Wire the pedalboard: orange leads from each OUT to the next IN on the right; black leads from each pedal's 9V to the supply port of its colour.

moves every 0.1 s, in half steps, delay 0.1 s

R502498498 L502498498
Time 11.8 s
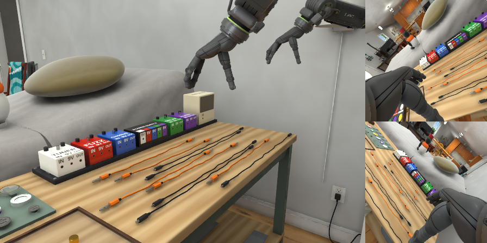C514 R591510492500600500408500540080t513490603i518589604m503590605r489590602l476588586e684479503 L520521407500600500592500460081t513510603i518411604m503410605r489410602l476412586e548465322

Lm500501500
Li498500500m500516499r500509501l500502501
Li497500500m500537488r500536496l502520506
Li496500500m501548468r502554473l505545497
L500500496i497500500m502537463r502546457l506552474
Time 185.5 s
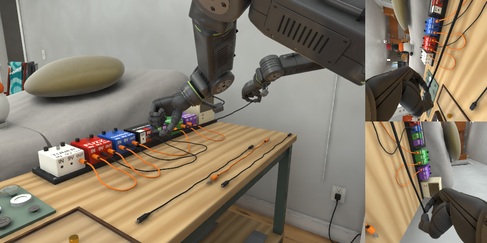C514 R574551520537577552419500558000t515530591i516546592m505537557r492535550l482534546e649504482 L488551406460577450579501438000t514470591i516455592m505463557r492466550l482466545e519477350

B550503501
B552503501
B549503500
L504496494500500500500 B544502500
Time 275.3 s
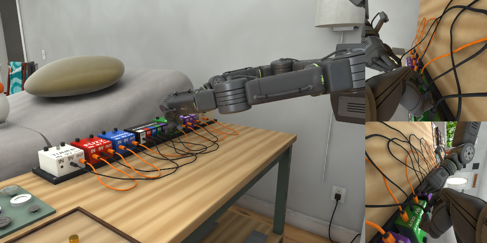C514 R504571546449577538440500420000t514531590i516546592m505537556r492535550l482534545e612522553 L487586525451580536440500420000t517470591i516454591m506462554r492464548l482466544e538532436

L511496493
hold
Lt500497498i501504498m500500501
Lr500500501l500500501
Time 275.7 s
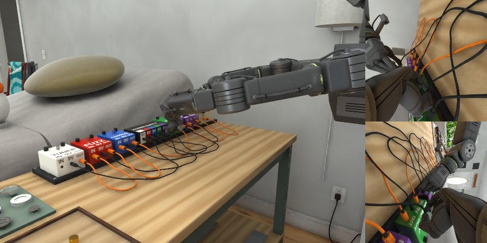C514 R504572546449577538440500420000t514531590i516546592m505537556r492535550l482534545e612522553 L488585524451579536441500420000t515470591i516454592m506462554r492464548l482466544e538531434

L504498500m500501502r500501502
Li500503498l500500502
hold
hold
hold
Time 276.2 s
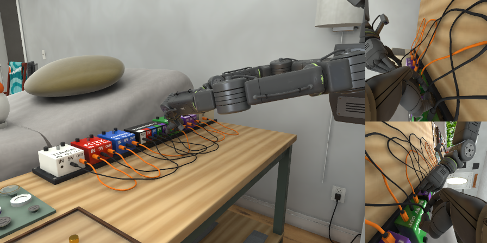C514 R504571546449577538440500420000t514531590i516546592m505537556r492535550l482534545e612522553 L488585524451580536441500420000t514470590i516454592m506463556r492465550l482466546e538531434

L504498498m500500501
Lt500498499i500501499m500500502r500500501l500501501
L506494496t501501499i500497499r500500502l500500501
R508498501 L508488497t500504500i499493500m500500502l500500501
R517498509 L512472495502500502500t500505500i499493500m500500502r500500502l500500501e493478489
R532500521 L516456497l500500501e493470483
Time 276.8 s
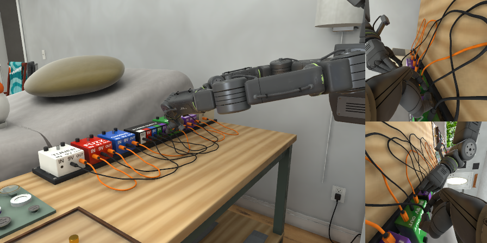C514 R504572546449577538440500420000t514531590i516546592m505537556r492535550l482534545e612522553 L489585524451580536441500420000t515470590i515452591m506464558r492465552l482466547e538531433

R555508538 L522442506502500504500m500500504r500500502l500500501
R574518550 L531440518502502504500l500500501
R580534556e561498569 L539446541504502504500r500500502l500500501
R574548554 L543458564
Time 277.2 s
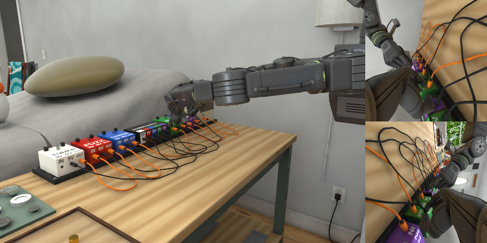C514 R512573552448576539440500420000t514531590i516546592m505537556r492535550l482534545e618521561 L492576525450578537440500420007t514474590i515446592m506464562r492465554l481466548e537525430

R555556542t500504499r500499500 L544470576
R534556529t500503499 L538482577502500502500r500501501l501500501
R517544515 L531490565l501501501
R507532509m500500501 L524494546
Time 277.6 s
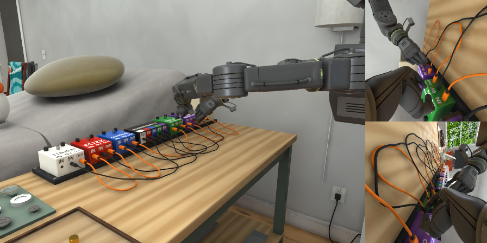C514 R520582559448577538440500420000t514531591i516546592m505537556r492535550l482534545e625523569 L498572537449577538440500420007t514475590i515446592m506464563r492466555l482466549e537522436

Rl500500501 L516496525
hold
R504500498
L502498500
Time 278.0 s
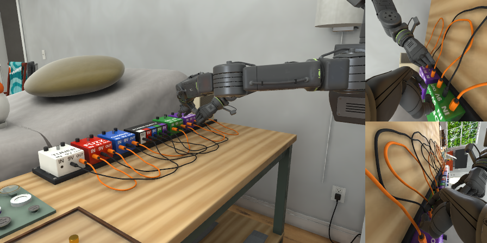C514 R521585560448577538440500420000t514531591i516546592m505537557r492534550l482534546e626526569 L501571541449577538440500420007t514475590i515446592m506464563r492466556l482467550e537522440

Le502498506
hold
hold
hold
hold
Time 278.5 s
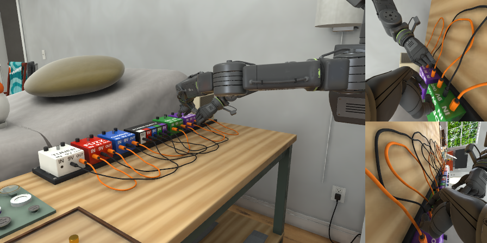C514 R521586560449577538440500420000t514531591i516546592m505537557r492534550l482534546e626526569 L500571541449577538440500420007t514475590i515446592m506464563r492466556l482467550e537521441

hold
hold
R502496496
L504498496
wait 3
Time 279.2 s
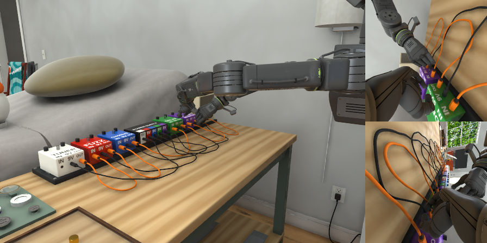C514 R521585560449577538440500420000t514531591i516546592m505537557r492534550l482534546e626526569 L501571541449577538440500420007t514475590i515446592m506464563r492466556l482467550e537521441

L502498500
hold
R502498500500502500500
R500498502498502496500
R498498504496502496500
R496498506
R494498506
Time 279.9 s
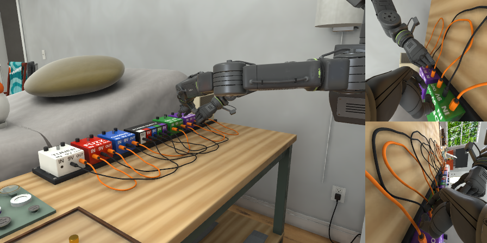C514 R520585560450578538440500420000t514531591i516546592m505537557r492534550l482534546e625526568 L501571541449577538440500420007t514475590i515446592m506464563r492466556l482467550e537521441

R493500508
R491498507
R491498507
R494498506
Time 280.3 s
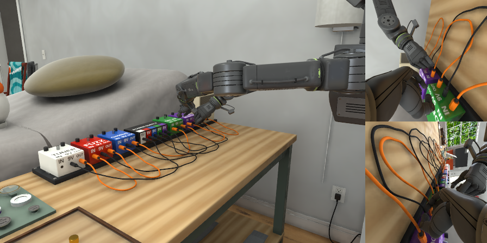C514 R519586562451578537440500420000t514531591i516546592m505537557r492534550l482534546e624529567 L501571541449577538440500420007t514475590i515446592m506464563r492466556l482467550e537521441

R496500504
hold
Rt500504498i500496498
Rt500505498m500500499l501500499
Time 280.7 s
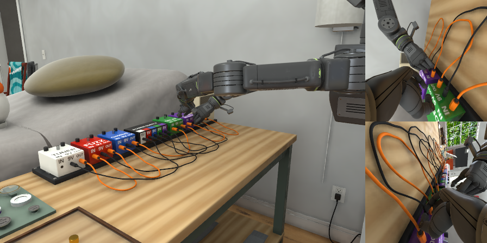C514 R518586562451578537439500420000t515531591i516547592m505537557r492534550l482534546e623530566 L501571541449577538440500420007t514475590i515446592m506464563r492466556l482467550e537521441

Ri500495498m500500498r500501499
Ri501495498l500501498
R498498504r499501498
R495498508m500501499
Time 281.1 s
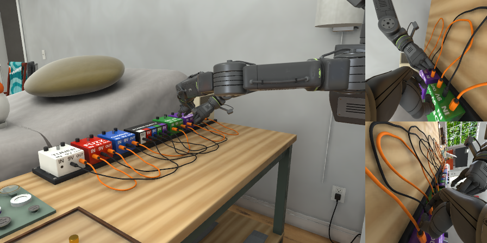C514 R518586562450578537439500420000t515530591i516546592m505537555r492535549l482534545e623530566 L501571541449577538440500420007t514475590i515446592m506464563r492466556l482467550e537521441

R491498509
R491498511
R489498513 L502500500
R489500515
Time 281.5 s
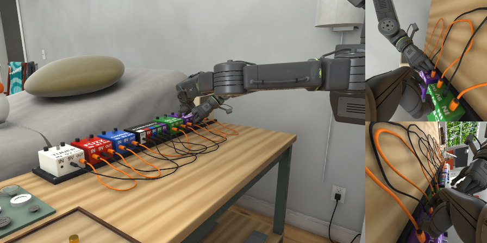C514 R516585563450578537440500420000t516530590i516546592m505538555r491535548l482535544e622531565 L501571541449577539440500420007t514475590i515446592m506464563r492466556l482467550e538521441

hold
hold
R500498506
R506498500
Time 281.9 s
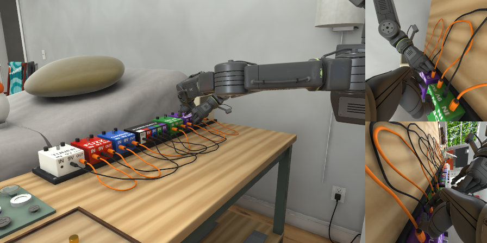C514 R516586563451579537440500420000t516530590i516546591m505538555r491535548l482535544e621532563 L501571541448577539440500420007t514475590i515446592m506464563r492466556l482467550e538521441

R510498497
R512498495
R512498495
hold
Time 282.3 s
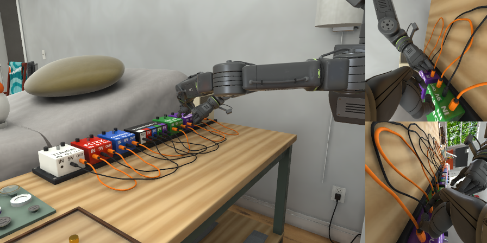C514 R517586563451578538439500420000t515531591i516547592m505538555r491535548l482535544e623531565 L500572541449577538440500420007t514475590i515446592m506464563r492466556l482467550e537521441

Rt500503498i500497498r500500501
Rm500499501l501499501
Rt501504498i501496498
hold
Rt501503499m500500501r500500501
R504496496t501500499i500501499m500500503r500500502l500500501 L504498498
R506496494t501496500i499506499m500500505r500499505 L506496496
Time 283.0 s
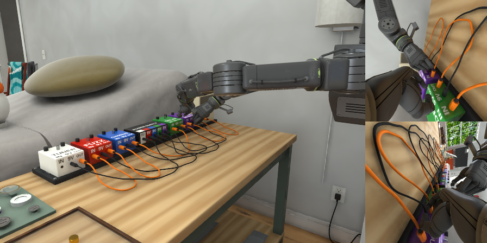C514 R517586563450578538439500420000t514531591i516546592m505537556r491535550l482534545e624530566 L501572541449577538440500420007t514475590i515446592m506464563r492466556l482467550e537521441

R508492495t501495500i499507500m500500505l500499504e500490502 L506494496
R510480495t500495500i499506500m500500504 L509482493
R514462495l500499503 L511468489
R529442492t499496500i499504500r500500501 L518452477t500506501i500494500
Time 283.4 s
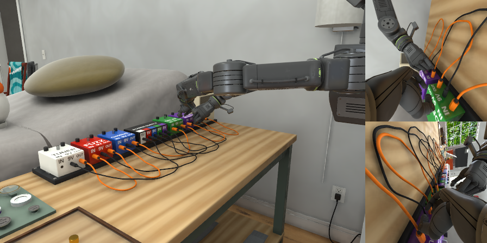C514 R518585562450578538439500420005t515527590i515552592m505537561r491534554l482533548e624528567 L501571541449577538440500420007t514475590i515446592m506464563r492466556l482467550e537520440

R545422489t499491501i499508500 L525442462t499511501i499489500
R563414485t499488501i499512500l501500501e549414546 L534440447t499512501i499489500e497450438
R576412482t499490501i499509500e557408543 L539446437t499508500
R584416482t499495500 L542454429
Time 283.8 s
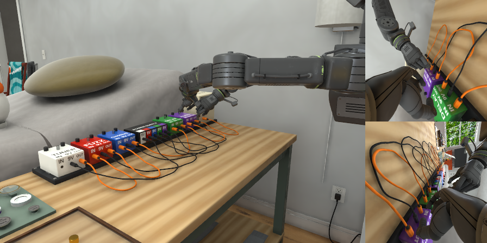C514 R524574561450578538439500420017t514519591i514560592m505537562r491534555l482532550e629518572 L504563536448576539440500420021t514484591i514437592m506464563r492466556l482467550e536514433

R588420483t500498499 L544462425t500501499
R588428483 L542468425
R582434482 L540474429
R569448485 L533482438
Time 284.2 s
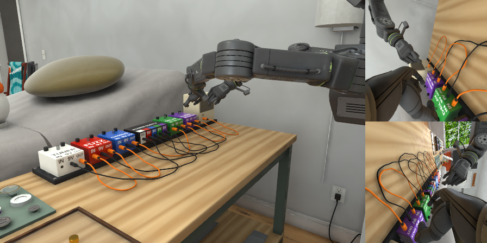C514 R537561558450578538439500421025t514513591i513565592m505537562r491534555l482532550e641504579 L511556524448576539440500420025t513487591i514435592m506464563r492466556l482467550e537507419

R553460490 L526486454e509490457
R535476493 L516492469e506494472
R520488496 L509496485e503494490
hold
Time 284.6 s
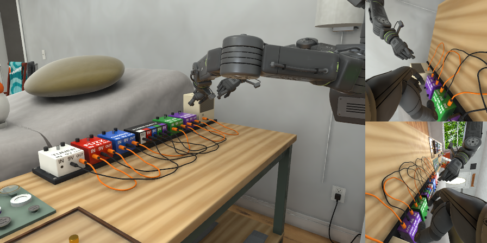C514 R546554556450578538439500421025t514513590i513565592m505537562r491534555l482532550e649499582 L515553516448576539440500420025t513487590i514435592m506464563r492466556l482467550e539506410

hold
R502498500
hold
hold
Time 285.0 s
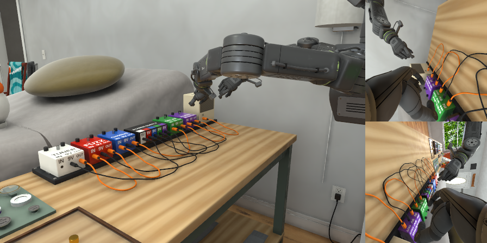C514 R547553556450578538439500420025t514513590i513565592m505537562r491534555l482532550e650499582 L515553515449577538440500420025t513487590i514435592m506464563r492466556l482467550e539505409

hold
hold
hold
hold
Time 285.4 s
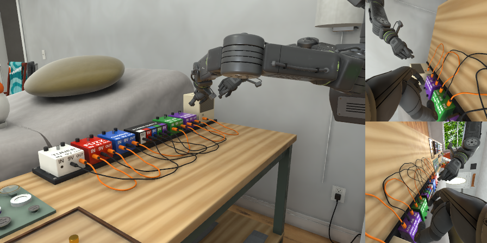C514 R547553556450578538439500420025t514513590i513565592m505537562r491534555l482532550e650499582 L515553515449577538440500420025t513487590i514435592m506464563r492466556l482467550e539505409

hold
hold
hold
hold
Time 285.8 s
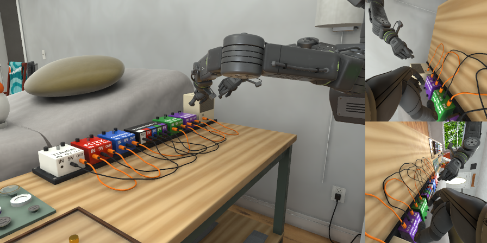C514 R547553556450578538439500420025t514513590i513565592m505537562r491534555l482532550e650499582 L515553515449577538440500420025t513487590i514435592m506464563r492466556l482467550e539505409

done
